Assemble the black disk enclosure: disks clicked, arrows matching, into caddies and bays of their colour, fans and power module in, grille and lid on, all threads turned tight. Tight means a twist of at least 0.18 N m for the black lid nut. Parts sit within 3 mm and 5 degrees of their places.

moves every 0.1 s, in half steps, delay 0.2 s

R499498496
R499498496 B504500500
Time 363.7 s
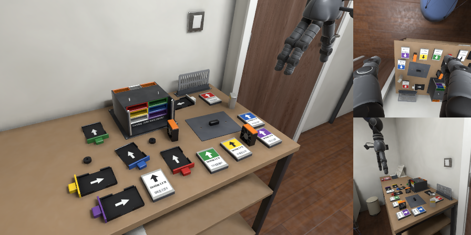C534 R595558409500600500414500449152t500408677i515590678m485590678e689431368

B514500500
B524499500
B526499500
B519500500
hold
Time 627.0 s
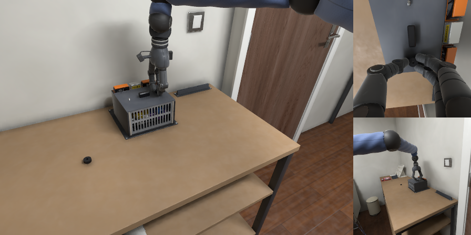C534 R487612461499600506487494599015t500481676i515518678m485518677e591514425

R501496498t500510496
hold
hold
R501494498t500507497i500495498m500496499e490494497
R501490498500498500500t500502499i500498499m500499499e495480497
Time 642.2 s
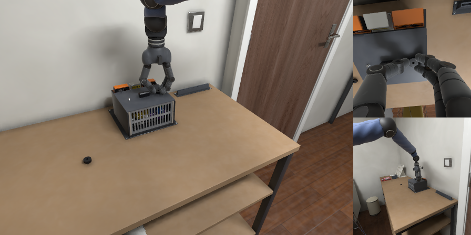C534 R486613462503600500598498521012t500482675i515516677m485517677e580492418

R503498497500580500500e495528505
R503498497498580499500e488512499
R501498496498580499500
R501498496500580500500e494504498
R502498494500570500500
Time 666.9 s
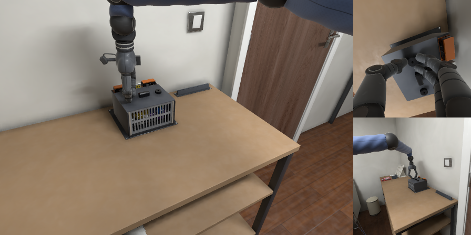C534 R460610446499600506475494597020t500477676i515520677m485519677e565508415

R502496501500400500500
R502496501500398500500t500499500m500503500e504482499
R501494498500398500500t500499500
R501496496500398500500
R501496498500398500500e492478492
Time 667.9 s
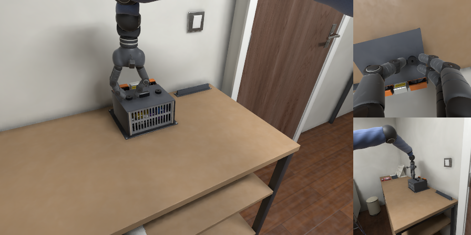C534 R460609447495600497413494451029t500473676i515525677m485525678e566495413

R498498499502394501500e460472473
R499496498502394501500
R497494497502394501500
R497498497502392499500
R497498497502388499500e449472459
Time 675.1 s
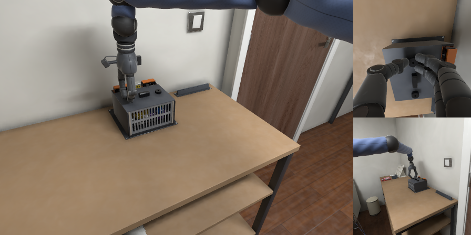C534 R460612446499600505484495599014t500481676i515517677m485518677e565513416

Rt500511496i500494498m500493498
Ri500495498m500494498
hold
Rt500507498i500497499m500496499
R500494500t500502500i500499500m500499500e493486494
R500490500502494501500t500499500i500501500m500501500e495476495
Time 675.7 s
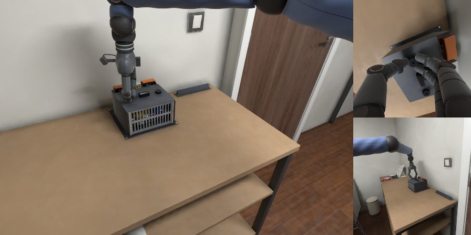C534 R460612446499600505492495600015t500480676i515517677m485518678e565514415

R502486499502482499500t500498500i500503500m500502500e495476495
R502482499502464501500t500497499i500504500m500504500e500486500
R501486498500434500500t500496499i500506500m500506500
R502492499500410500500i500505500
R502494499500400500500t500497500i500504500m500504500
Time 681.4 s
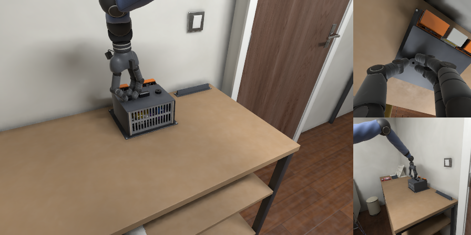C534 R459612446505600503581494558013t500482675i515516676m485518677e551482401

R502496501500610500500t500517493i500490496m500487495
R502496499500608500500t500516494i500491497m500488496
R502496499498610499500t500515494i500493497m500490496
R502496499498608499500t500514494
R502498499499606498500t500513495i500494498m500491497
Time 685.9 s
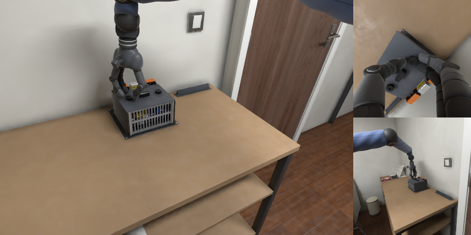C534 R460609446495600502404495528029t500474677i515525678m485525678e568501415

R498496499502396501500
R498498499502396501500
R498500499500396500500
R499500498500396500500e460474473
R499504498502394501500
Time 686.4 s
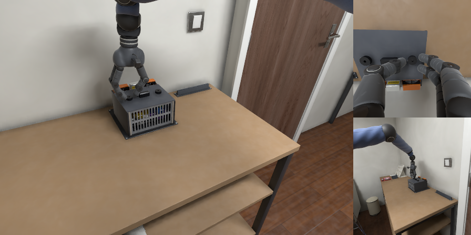C534 R460609447496600496427494432029t500473677i515525678m485525678e564493412

R497506497502402501500
R499512498504440499500
R499512498507480498500
R501506496506498500500e493516502
hold
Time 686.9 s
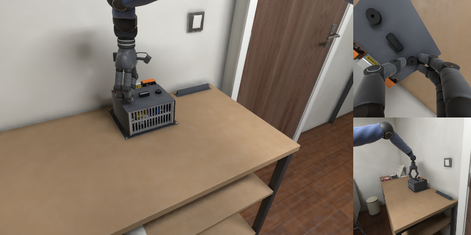C534 R460612447500600496484496401029t500474677i515525678m485525678e557488406

Rt500499500
hold
Rt500505500i500495500m500496500
Rt500507500i500493500m500493500
Rt500509497i500493498m500493498
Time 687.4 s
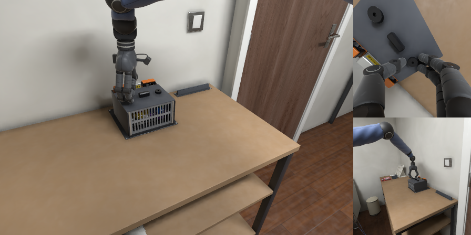C534 R460612447499600498484498401026t500475676i515523678m485524678e558488407

R501502496t500521491i500483493m500484494
Rt500531484i500476489m500477490
Rt500531483i500476489m500477490
R500498494498510499500t500530484
R502496494498540499500t500530484m500479491
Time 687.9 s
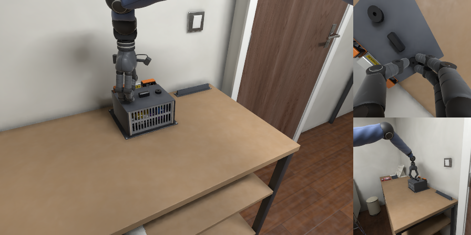C534 R460613448499600497484497401012t500482674i515517676m485515676e558488407

R502494494500572500500i500476490
R503492495500588500500
R502492492500590500500e510538515
R502494492498590499500e507536512
R500494492498590499500e506534510
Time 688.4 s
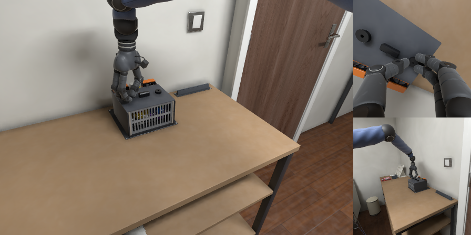C534 R460613447498600498427497432012t500482674i515517677m485515676e562494411

R500494494500590500500e504534509
R500494494500590500500
R500494494500590500500
R498494493500590500500
R498494493500588500500e494516498
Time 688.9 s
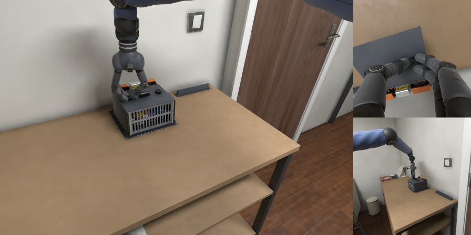C534 R461613447497600500400497498012t500482674i515517677m485515676e565502414

R498494493499584502500e489496495
R497494495500568500500e486492492
R497494495500548500500e486492492
R497494497500532500500e488488491
R499494498500522500500
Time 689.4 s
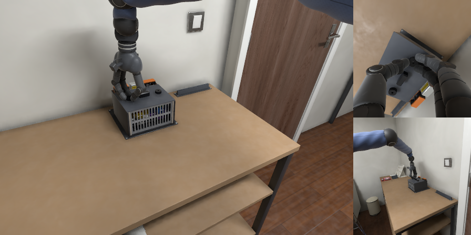C534 R460613446498600502419497559012t500482674i515516677m485516676e565501414

R499494498500512500500
hold
Rt500529485i500479490m500476489
R500496500
hold
hold
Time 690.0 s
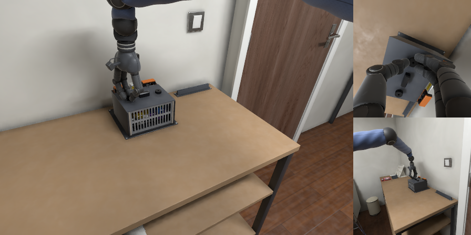C534 R460612446498600502425498566011t500482674i515515676m485517677e564500413

hold
R498496499499516502500e491488494
R498496499499532502500
R500494500500538500500e491500495
R502502501500540500500
R502506501500540500500t500523488i500482491
R502506499500540500500
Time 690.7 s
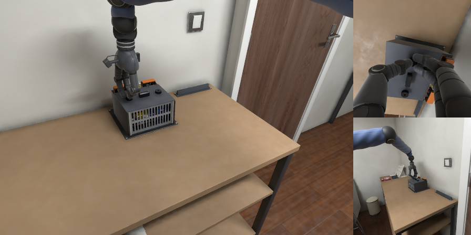C534 R460611446498600502446497584001t500490671i515510675m485515676e563498412

R502506499500540500500
R502506501502540501500
R504508501500532500500t500520489i500485492m500478490
R504508501501522498500t500519490i500488493m500479491
R506508502501514498500t500518491i500489494m500480491
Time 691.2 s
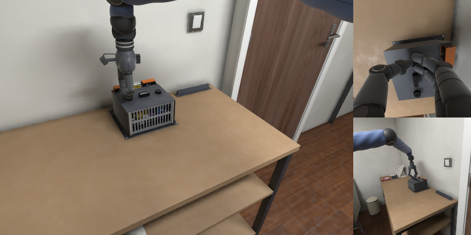C534 R459611446499600502474498597000t500490672i515507675m485517677e563501413

Rt500517492i500491495m500481492
Rt500516492
Rt500515493m500482493
Ri500492496
Rt500514493
R506506502502500501500t500514494i500493496m500483493
R506500500504500501500t500507497i500499498m500489495e502496501
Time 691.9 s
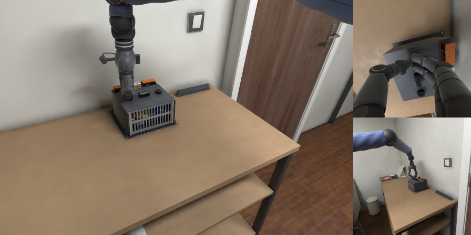C534 R459611446499600502478498598000t500490672i515506675m485517677e563502413

R506492500508498500500t500493502i500510501m500500499
R506492500506488500500t500484504i500518503m500508501
R506492500504470501500t500482505i500520505m500510502
R504492499502438501500t500488503i500514503m500509502
R502492499500410500500i500505501m500504501e499478496
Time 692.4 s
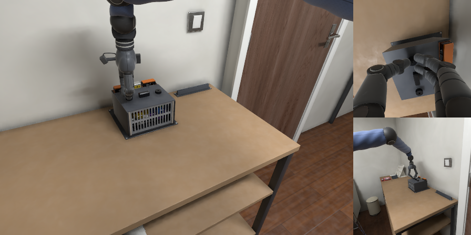C534 R460610446498600505468494595022t500477676i515521677m485522677e565499414

R499494496500394500500t500499500m500501500e496474493
R501496498502392501500
R500496500502392501500e490474489
R502496501500392500500
R501496498500392500500e478472482
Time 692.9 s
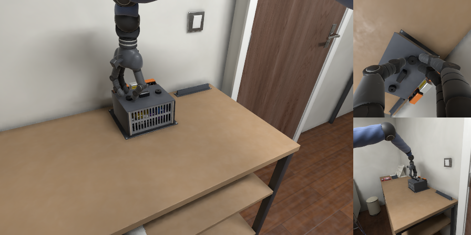C534 R460609447494600502406494533031t500473677i515526678m485525678e566491412

R501498498500392500500
R498498499502392501500e467474475
R498502499502394501500
R498504499502394501500
R498508499500400500500e454486469
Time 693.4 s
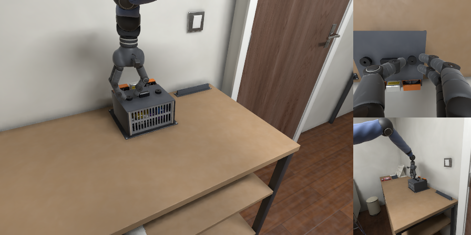C534 R460609447495600496420494440031t500473677i515526678m485525678e561482406

R498512499502436499500e463498478
R499512496507476498500e477512492
R501510496
R501502496502500499500
hold
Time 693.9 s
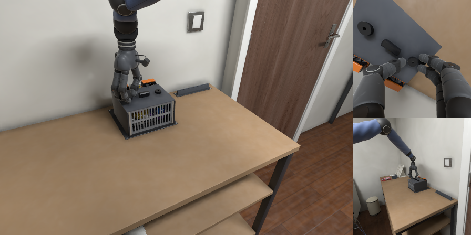C534 R460612447499600497457497410030t500474676i515526678m485525678e555479402

hold
Rt500503501i500496500m500496500
Rt500510501i500489500m500489500
Rt500508498i500494498m500493498
Rt500521491i500484494m500484494
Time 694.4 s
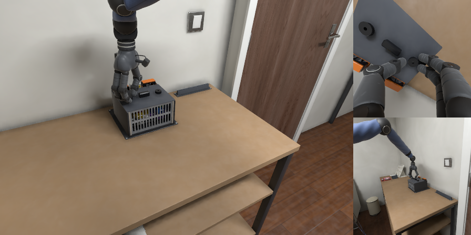C534 R460612448499600498457497410023t500476677i515522678m485522678e555479402

Rt500530484i500477490m500476489
Rt500532483i500476490m500474489
R498498493500506500500
R498498493500530500500e511542522
R498498493499554502500m500477490e523564537
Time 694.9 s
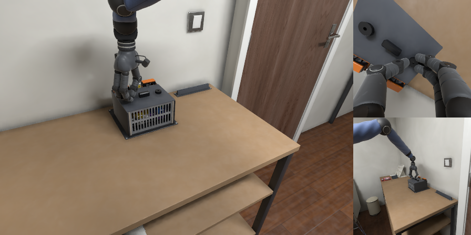C534 R460613448499600498454498411012t500482675i515516676m485516676e555479402

R500498494499556502500e520560532
R500498492500546500500
R498498493500534500500
R495498495498522499500m500475489
R495498495498512499500i500482492
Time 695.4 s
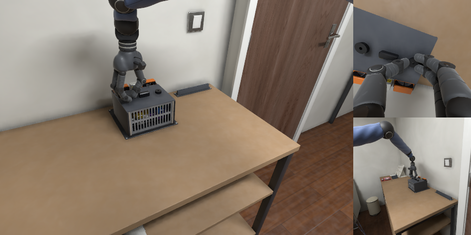C534 R461613447498600499425497434011t500482675i515513676m485517677e561488408

R495498497500506500500
hold
hold
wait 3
R495498497500512500500
R495496497500520500500
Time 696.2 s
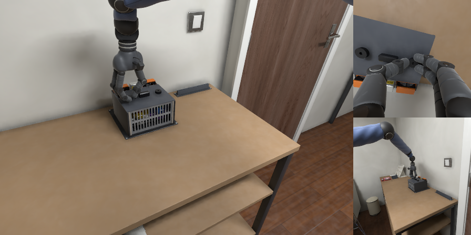C534 R461613447498600498422497437011t500482675i515513676m485517677e560489409

R495496497500522500500
R495496497500520500500i500484493m500474488
hold
hold
hold
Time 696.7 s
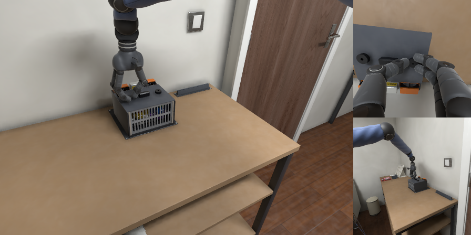C534 R461612447498600498415498448011t500482675i515512676m485518677e561491409

R497498497t500516493i500492497m500486495
R499498496500502500500t500501500i500499500m500499500
R499490496t500498500i500501500m500501500
R499480498t500498500i500503500m500502500
R499472498t500498500i500504500m500503500
R501470498t500498500i500504500m500503500
R501480496i500507501m500504500
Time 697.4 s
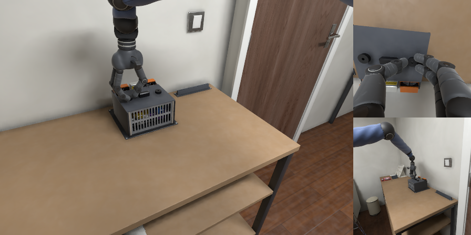C534 R460610447498600498415497448017t500478675i515515676m485520678e561489409

Rt500497500i500507501
Rt500498500i500506501m500503500
Rt500498501i500504501
R501494496t500494501i500507501m500505500
R502482494t500486501i500514501m500513500
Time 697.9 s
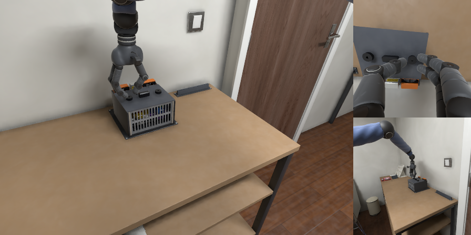C534 R460608447498600498414497449027t500475676i515523677m485525678e562488409

R505464489t500479500i500521500m500520500
R517444467t500475500i500526500m500525500e521464499
R529432446t500481500i500520500m500520500e539450502
R535424433e547446502
R535426433e545454502
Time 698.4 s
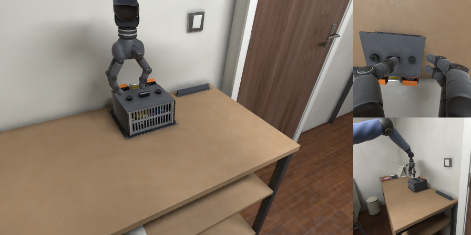C534 R464597441498600499414497449081t500447677i515550678m485550678e568479409

R527440447e533464499
R516460463e519478497
R508482479
hold
hold
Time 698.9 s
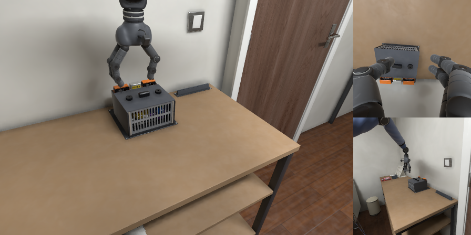C534 R470585429498600499414497449089t500444677i515555678m485555678e577470409

hold
hold
hold
hold
hold
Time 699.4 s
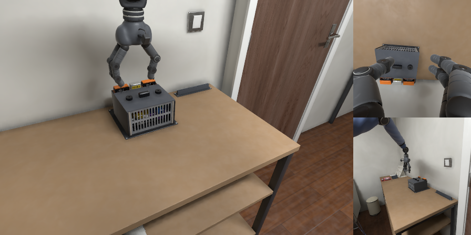C534 R470585429498600498414497449089t500444677i515555678m485555678e577470409

hold
hold
hold
hold
hold
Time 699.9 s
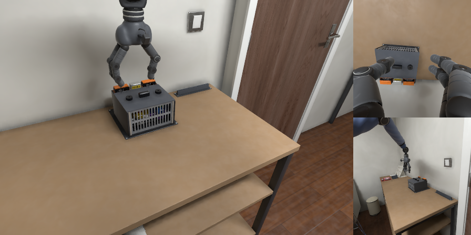C534 R470585429498600498414497449089t500444677i515555678m485555678e577470409

done
